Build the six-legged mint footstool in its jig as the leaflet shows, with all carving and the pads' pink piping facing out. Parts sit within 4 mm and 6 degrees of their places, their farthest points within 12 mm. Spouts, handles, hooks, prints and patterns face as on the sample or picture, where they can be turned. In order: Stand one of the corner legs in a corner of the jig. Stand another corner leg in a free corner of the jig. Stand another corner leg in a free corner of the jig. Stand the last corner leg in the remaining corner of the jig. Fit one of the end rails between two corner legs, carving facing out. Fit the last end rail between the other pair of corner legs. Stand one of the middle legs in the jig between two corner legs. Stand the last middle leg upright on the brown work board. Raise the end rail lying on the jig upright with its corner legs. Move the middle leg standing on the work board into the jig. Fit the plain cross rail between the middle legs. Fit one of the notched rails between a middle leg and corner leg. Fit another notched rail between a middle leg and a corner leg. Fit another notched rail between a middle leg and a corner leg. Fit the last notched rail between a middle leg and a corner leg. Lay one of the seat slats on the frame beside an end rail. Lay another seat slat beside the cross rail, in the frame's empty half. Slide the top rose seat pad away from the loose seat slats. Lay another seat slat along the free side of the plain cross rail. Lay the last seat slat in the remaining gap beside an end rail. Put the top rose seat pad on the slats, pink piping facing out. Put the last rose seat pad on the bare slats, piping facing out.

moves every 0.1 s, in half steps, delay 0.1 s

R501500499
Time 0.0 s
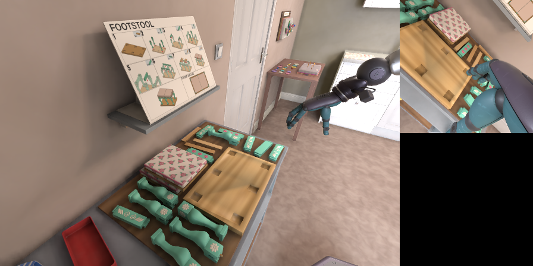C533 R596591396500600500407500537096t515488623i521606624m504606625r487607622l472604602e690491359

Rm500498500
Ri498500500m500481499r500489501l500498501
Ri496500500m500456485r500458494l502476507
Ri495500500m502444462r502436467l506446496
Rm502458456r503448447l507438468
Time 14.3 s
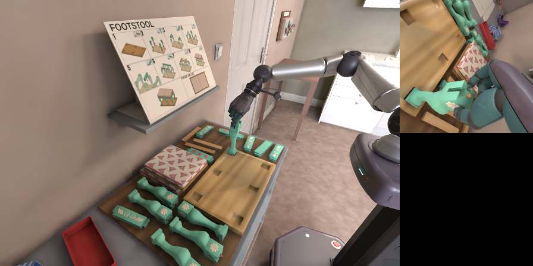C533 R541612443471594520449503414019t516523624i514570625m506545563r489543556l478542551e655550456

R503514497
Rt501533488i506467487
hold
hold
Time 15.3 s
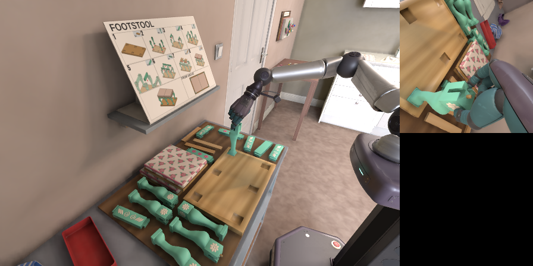C533 R542615443471594520448503414021t515521625i514571625m506545563r489543556l478542551e655551456

Ri500509500m500500506r501497504l501497503
Rt500496500i500505500m500499507r500499505l500499504
Ri501500500m500500506r500499503l501499503
Rm500500505r500501504l501500506
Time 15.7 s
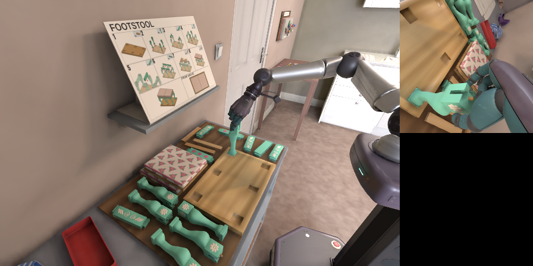C533 R542616443472594520449503414034t515513625i514580625m506544569r490541559l478540553e655551456

Rt500501500
Rm500500502r500501503
Rm500500501r500500502
hold
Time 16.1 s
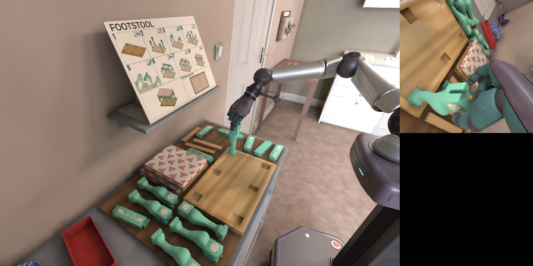C533 R542616443472594520449503414032t515514625i515579625m506544573r490542563l479539559e655551456

Rr500499501
Rr500499501
hold
Rr500499501
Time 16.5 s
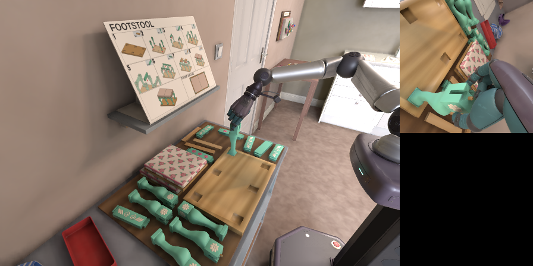C533 R542616443472594520449503414032t515514625i515579625m506544574r490541565l479540559e655551456

hold
hold
R508480494
R516458488i500501500
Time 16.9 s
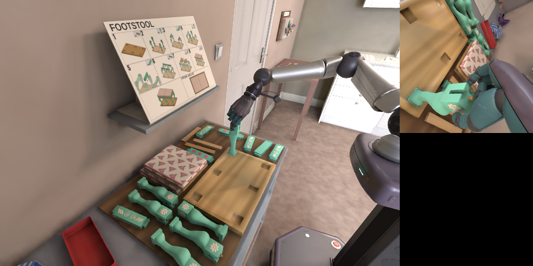C533 R542615443472594520449503414032t515514625i515579625m506544574r490540566l479540559e655551456

R519436479501500499500
R514426470503500494500e505450486
R491436448501502487500e468444482
R458452424499502480500e424444479
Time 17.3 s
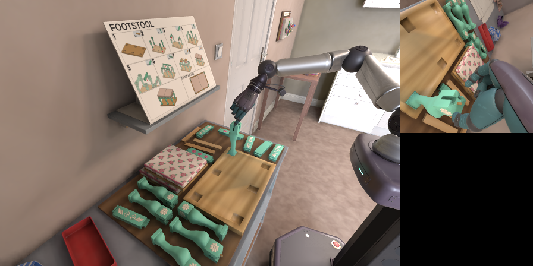C533 R545605439473594521449505414033t515514625i515579625m506544574r490540566l479540559e657545454

R432478408496504475500e389454477
R421498400493504475500e374472474
R418516400489506476500e371492472
R419528402488506478500e374510472
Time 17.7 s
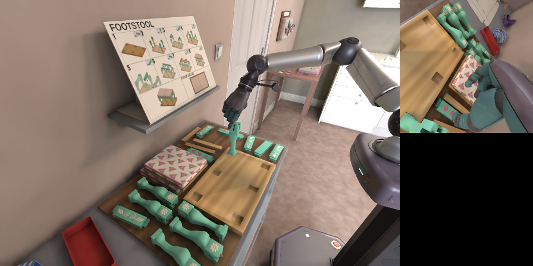C533 R534602424487597519448510415033t515514625i515579625m506544574r490540566l479540559e642537450

R419536405485508481500
R421544406484508482500
R425550407482506481500
R427556408482506481500
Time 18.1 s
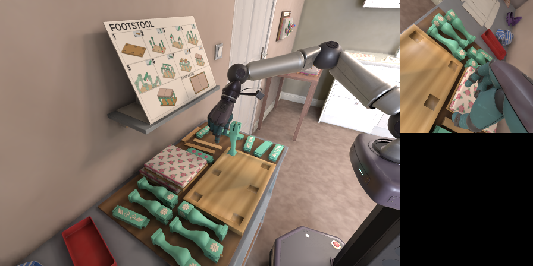C533 R521609407500599510445509417033t515514625i515580625m506544574r490540566l479540559e621540445

R427558408482506484500
R428560410484506485500e399566448
R431560410482504487500e407572445
R432562411484504488500e408576438
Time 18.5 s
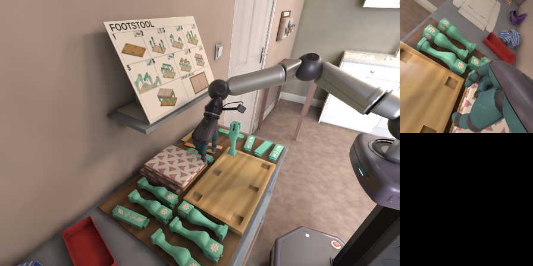C533 R510618393510599501444507418033t515514625i515580625m506544574r490540566l479540559e602549437

R432564411484504488500
R435566411485502489500
R437568412487500491500
R441568416488498492500
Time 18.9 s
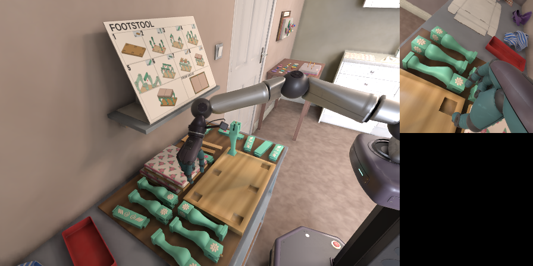C533 R499629378518598491442503418033t515514625i515580625m506544574r490540566l479540559e587561425

R450566430493496496500
R464562448496496499500
R480544468497496500500
R494524486
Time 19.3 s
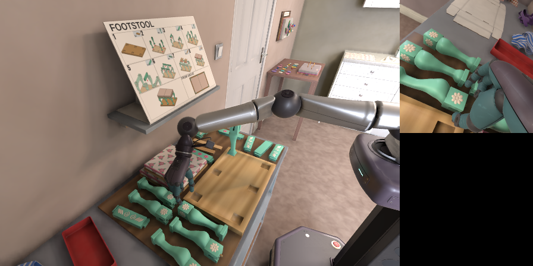C533 R489640365522597487444501417033t515514625i515580625m506544574r490540566l479540559e577573409

R500508497
hold
hold
hold
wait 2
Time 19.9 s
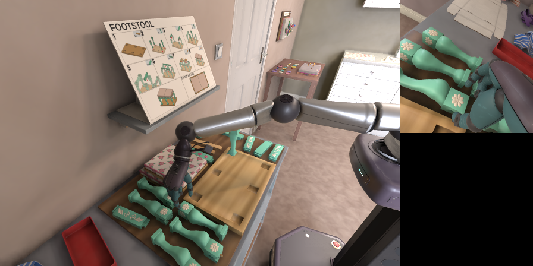C533 R488643363522596486445501417033t515514625i515580625m506544574r490540566l479540559e575576405

R504496501
R504496504
hold
hold
hold
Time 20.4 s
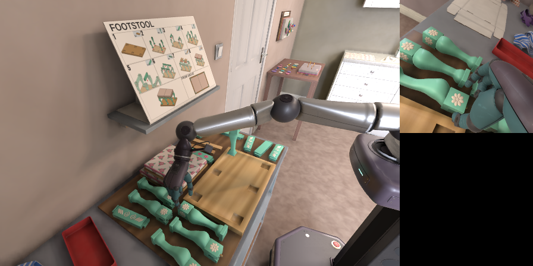C533 R488643363522597486445501417033t515514625i515580625m506544574r490540566l479540559e575575405

R503516500499500501500
R503532500
R504546498
R503546500
R503532500
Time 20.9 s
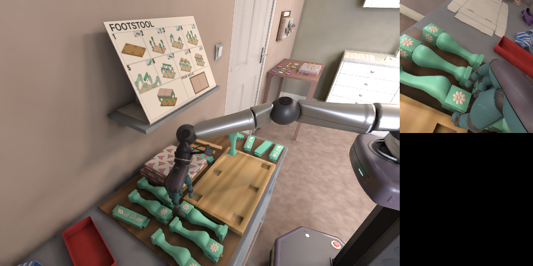C533 R488647363522597486445500417033t515514625i515580625m506544574r490540566l479540559e575578405

hold
hold
Rt500505500i500495500
hold
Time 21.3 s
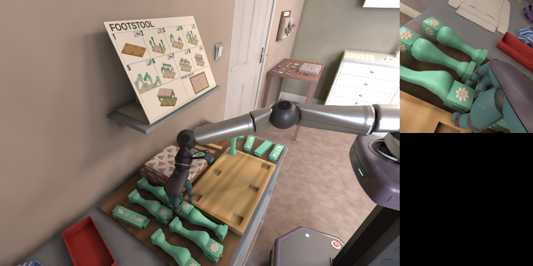C533 R488652363522597485445500417032t515514625i515580625m506544574r490540566l479540559e575581403

Rt500505500i500495500
Rt500505500i500495500
Ri500495500
Rt500505500i500495500
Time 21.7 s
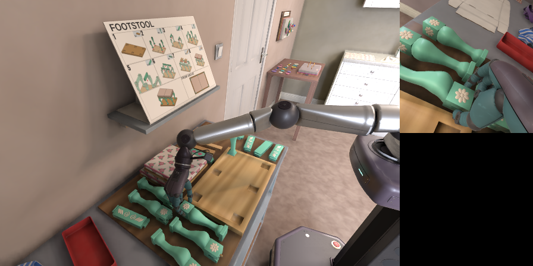C533 R488652363522597486445500417025t515519625i515574625m506544574r490540566l479540559e575581403

Rt500505500i500495500
Rt500502500i500498500
Rt500506499i501494499m500500499r500500498l500500499
Rt500507498i501493498m500500497r500500497l500500497
Rt500509498i501491498
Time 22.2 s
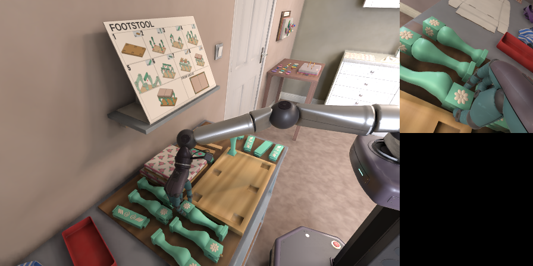C533 R488652363522597486445500417021t516521625i516571626m506544573r490540565l479540559e575581403

Rm500500497r500500497
Rt500507499i500494499m500500497r500500497l500500498
Rt500506499i500495499m500500497l500500498
Rr500501498l500501498
hold
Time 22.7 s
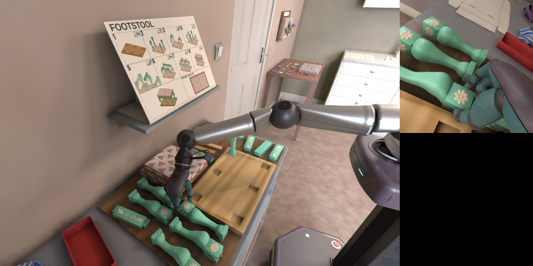C533 R488652363522597486445500417021t516521624i515571625m506544568r490540561l478540555e575581403

hold
R506472500500500503500
R507442498502500504500e510466531
R511414497e513450539
R517400494502500504500
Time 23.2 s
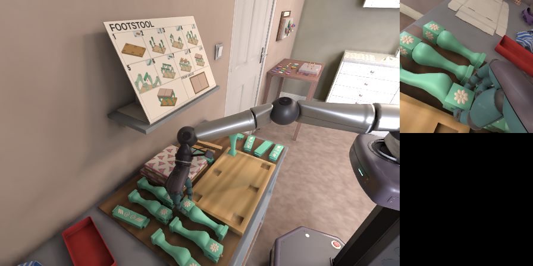C533 R489647363520597486445500416021t515521624i515571625m506544568r490541560l478541554e576578406

R522396488502500504500
R529394483502500504500
R537400477503500503500t500507499i501493499
R547404472503500503500m500500499
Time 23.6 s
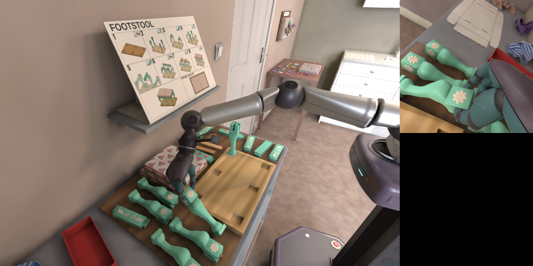C533 R492630361518598487445499417021t515521624i515571625m506544568r490541560l478541554e579566413

R556414465503500506500t500508499i501492499m500500498r500501499l500500499e536430538
R563426460503500506500r500501498
R566446460t501509499m500501498l500500498
R561466463502500504500
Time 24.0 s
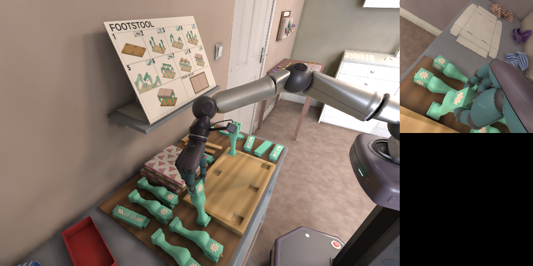C533 R501616355515598490445500417021t515522625i515571626m506544566r490542559l478541553e585553420

R543484474
hold
R508498497500500500500
hold
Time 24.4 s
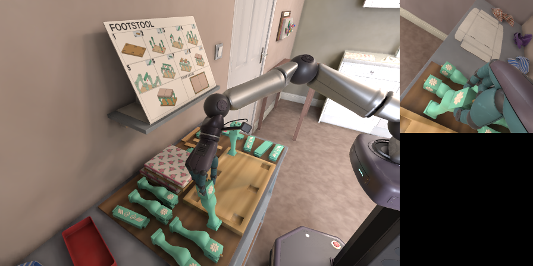C533 R507613351514599490445499417021t515522625i515571626m506545565r490542558l478541552e589547423

hold
hold
R497482503499510499500t501516496i502483496l501500501
R492468506497520497500t502527492i504473491
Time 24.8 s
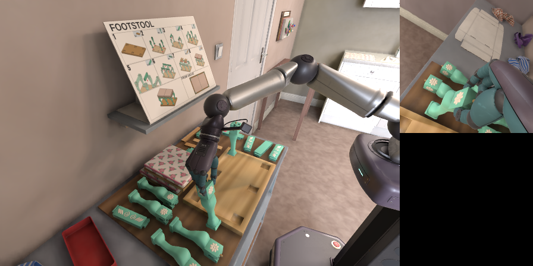C533 R508613351514599490445500417021t515522625i515571626m506545565r490542558l478541552e589547423

R491462510496532496500t503535487i505466486m500500499r499501499l500501500
R495466512496538496500l500501499
R498472514497544497500i504466486m500500498r500501498
R501476514500546497500t505534488l500500499e527440495
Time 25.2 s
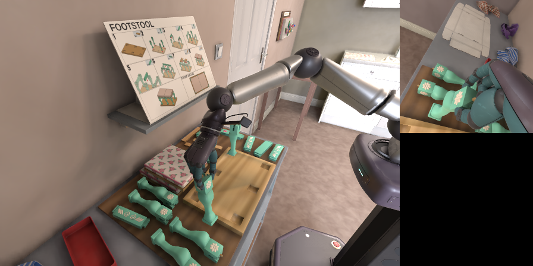C533 R506608352514598486430499428019t514524624i518570626m506545564r490543557l478541552e591541423

R501480514501548499500e526434486
R501482514503548500500e524430476
R499486516503548500500
R499486518504548498500
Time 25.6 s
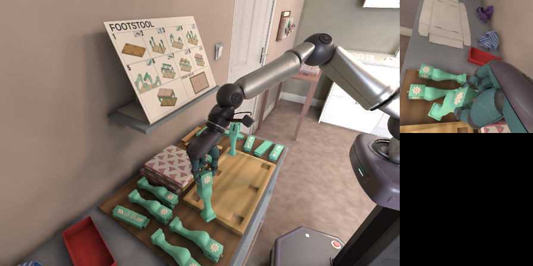C533 R505605354511598483415501448019t515523625i516570625m506545563r490543556l478541551e596530421

R498490520506548500500
R498492520506548500500
R497494521506548500500
R494494524506546500500
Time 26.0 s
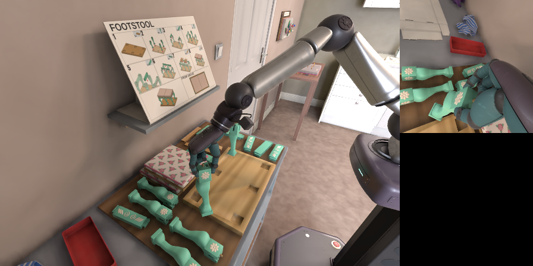C533 R504604357507598483403503477019t515523625i516570625m506545563r490543556l478541551e600517412

R491496527508546500500
R491498530508546500500
R490500532508548500500
R489502533508548500500
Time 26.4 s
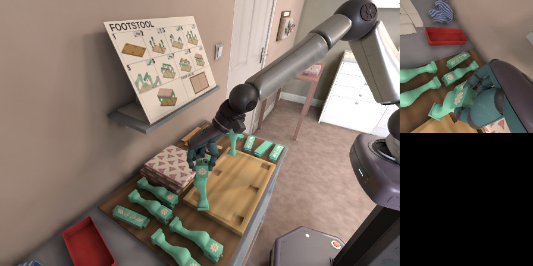C533 R502604362503599486400504504019t515523625i516570625m506545563r490543556l478541551e601508398

R486504536508548500500e488486427
R485508537508548500500e484496434
R485512540509548502500e480504439
R485516537509544502500t506534487e478510442
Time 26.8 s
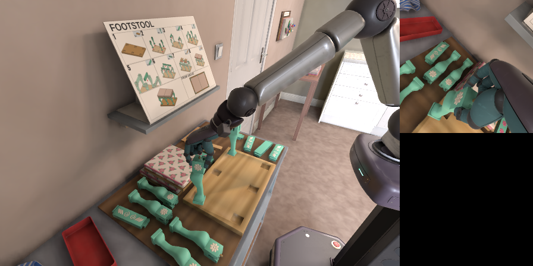C533 R500605367501599490404504529019t515523625i516570625m506545563r490543556l478541551e599504385

R489520530509538502500e476512449
R493520523506532503500
R496514513
R502506507503510503500t501534487
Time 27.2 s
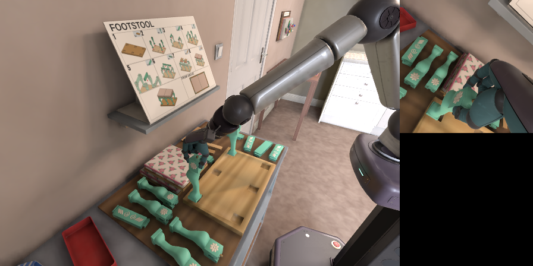C533 R497609373497600494415500552019t519524625i515570625m506545563r490543556l478541551e596506376

hold
hold
hold
R501498501
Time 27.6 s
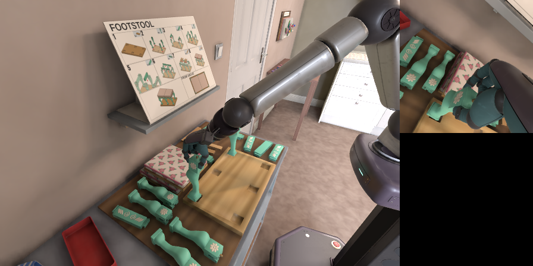C533 R497610373496600495416499554019t518524624i515570625m506545563r490543556l478541551e595506374

R501500501501498499500
R500504500505494494500
R501508499510492492500
R500510497511490491500
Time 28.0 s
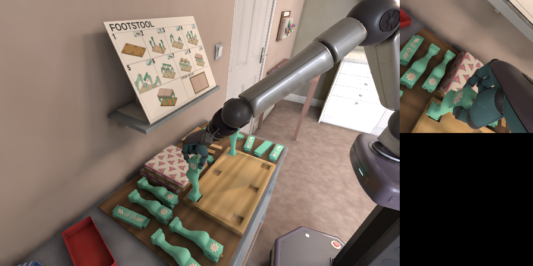C533 R497610373497600496415499553019t518524624i515570625m506545563r490543556l478541551e595507374

R501506499508492494500
R500502500506496497500
hold
Rt500534487
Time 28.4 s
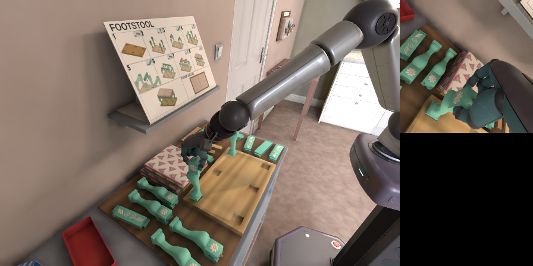C533 R496612373501600502413500549019t518524624i515570625m506545563r490543556l478541551e593508374

hold
hold
R506504505
R506512508
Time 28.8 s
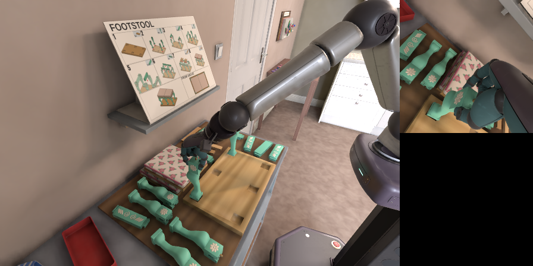C533 R496612373501600502413500549019t515524624i516570625m506545563r490543556l478541551e593509374

R506518508
R504520504
R506518503
hold
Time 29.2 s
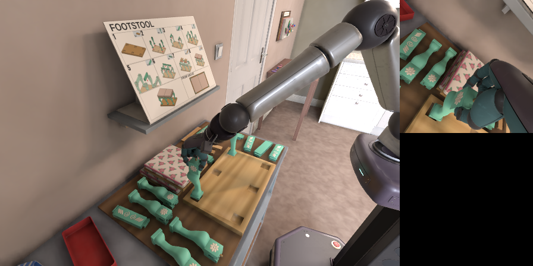C533 R497613374501600502413500549019t515524624i516570625m506545563r490543556l478541551e592509373

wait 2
R506508505
R506500505
R506492505t504535488
R506486503
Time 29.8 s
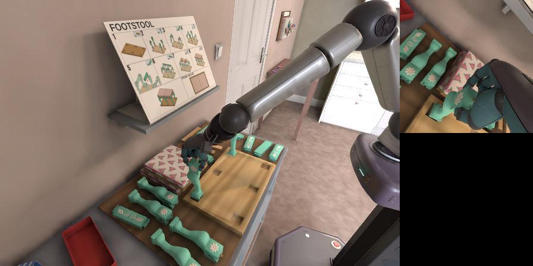C533 R496613374501600502413500549019t515523624i516570625m506545563r490543556l478541551e592509373

R506486500
hold
R504492501
hold
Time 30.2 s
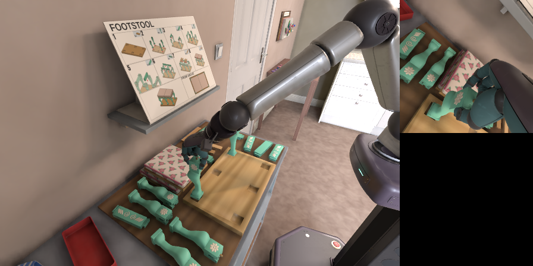C533 R497612374501600502413500549019t515523624i516569625m506545563r490543556l478541551e593508374

hold
hold
R498498496501508501500
R497498492501514501500
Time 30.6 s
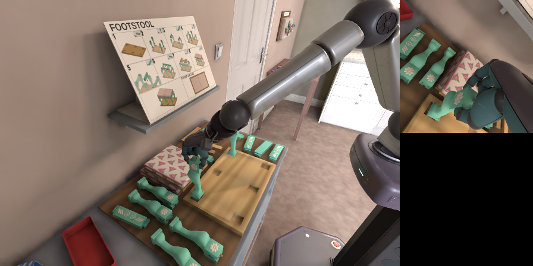C533 R497611374501600502413500549019t515523625i516569625m506545563r490543556l478541551e593508374

R497498492501514501500
hold
hold
hold
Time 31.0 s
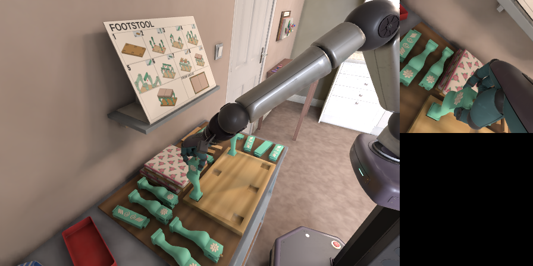C533 R496611373501600503417499555019t515523625i516569625m506545563r490543556l478541551e593509371

hold
hold
R504506501
R504516501
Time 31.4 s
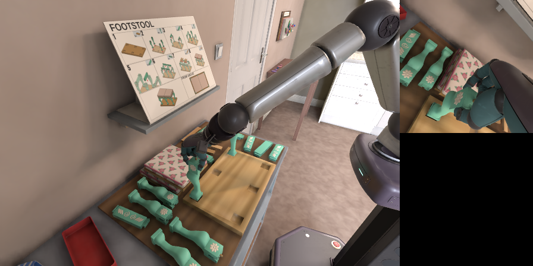C533 R496611373501600503417499556019t515523625i516569625m506545563r490543556l478541551e592509371

R504522501t505535487
R501520501
R501512501
hold
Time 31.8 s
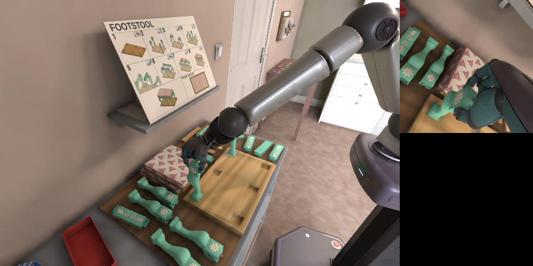C533 R496615373501600503417499556019t516523625i516569625m506545563r490543556l478541551e591510370

R504502501
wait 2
Rt502518495i502482495
Rt500499500i500499500
Rt500498500i500502500
Rt500496500i500504500
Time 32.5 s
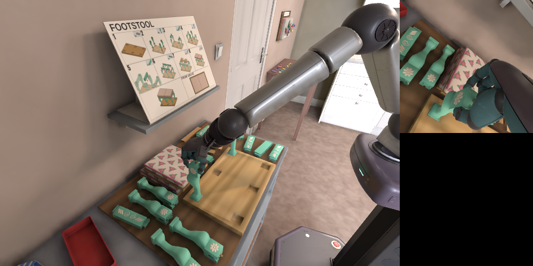C533 R496615373501600503417499555021t516522624i515570625m506545563r490543556l478541551e591511370

Rt500491500i500510500m500499503r500499502l500500501
Rt499492500i500510500m500500506r500498504l500499504
Rt499496500i500505500m500500506r500499503l500499503
Rm500500506r500499506l501498505
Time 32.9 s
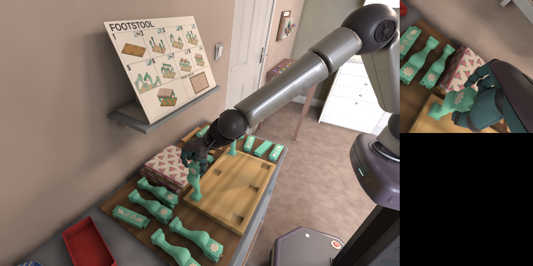C533 R496616373501600503417499555033t516514625i515579625m506544566r490542558l478541553e591511370

Ri500498500m500499505l501500503
Rt500501500m500499504r500499505
Rm500500503l500500502
hold
